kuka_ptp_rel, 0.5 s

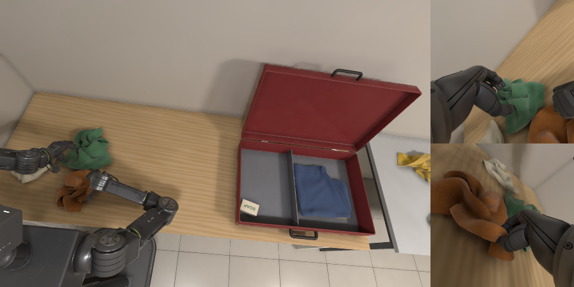R joints 38 28 -69 121 34 -69 21, 375 35 822, 0 1 -100, 53 85 1, 1, tips 14 36 102, 17 50 105, 3 49 104, -11 45 102, -23 46 92. L joints 122 45 -125 138 51 -62 95, 443 112 992, 8 -2 -100, -98 19 -9, 41, tips 12 -13 104, 18 -66 105, 3 -66 105, -11 -66 102, -24 -68 91. Torso joints 703. Base. Camera 86 -442 1965, 45 -7 -89, 8 -99 12

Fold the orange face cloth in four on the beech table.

R: PTP_REL {A1 -0.55, A2 7.80, A3 5.21, A4 4.74, A5 2.20, A6 -0.85, A7 3.25}
R: GRIP(0.0)
R: SET_middle({middle_x 0.3, middle_y -1.6, middle_z 0.0})
R: SET_ring({ring_x 0.0, ring_y -1.1, ring_z 0.0})
L: GRIP(40.3)
